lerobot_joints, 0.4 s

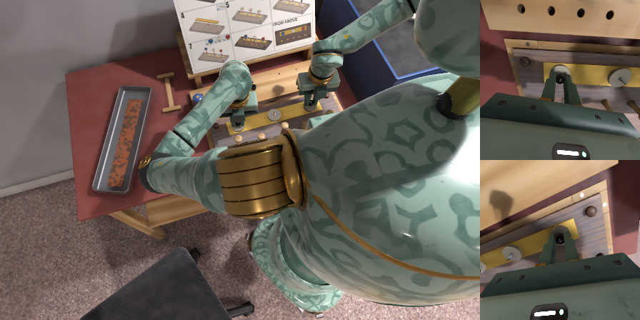R joints 98 7 -129 97 -109 59 -100, 396 -31 51, 0 1 -100, -10 -100 -1, 17. L joints 32 40 -48 114 90 -124 90, 377 210 50, 0 1 -100, -10 -99 0, 16. Torso joints 368. Base. Camera -84 284 865, 38 -6 -92, -22 -98 -3
{"right_j1.pos": 97.7, "right_j2.pos": 6.6, "right_j3.pos": -129.2, "right_j4.pos": 96.8, "right_j5.pos": -109.1, "right_j6.pos": 59.3, "right_j7.pos": -99.6, "right_grip.pos": 15, "left_j1.pos": 32.5, "left_j2.pos": 39.9, "left_j3.pos": -48.5, "left_j4.pos": 114.2, "left_j5.pos": 89.7, "left_j6.pos": -123.9, "left_j7.pos": 90.1, "left_grip.pos": 15, "t1.pos": 368.3, "forward.pos": 0.0, "left.pos": 0.0, "turn_left.pos": 0.0}

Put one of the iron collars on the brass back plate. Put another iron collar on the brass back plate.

{"right_j1.pos": 97.0, "right_j2.pos": 6.5, "right_j3.pos": -129.5, "right_j4.pos": 96.4, "right_j5.pos": -109.6, "right_j6.pos": 59.0, "right_j7.pos": -99.3, "right_grip.pos": 0, "left_j1.pos": 32.0, "left_j2.pos": 39.5, "left_j3.pos": -48.5, "left_j4.pos": 113.5, "left_j5.pos": 88.5, "left_j6.pos": -123.2, "left_j7.pos": 89.3, "left_grip.pos": 0, "t1.pos": 368.3, "forward.pos": -0.1, "left.pos": 0.0, "turn_left.pos": 0.0}
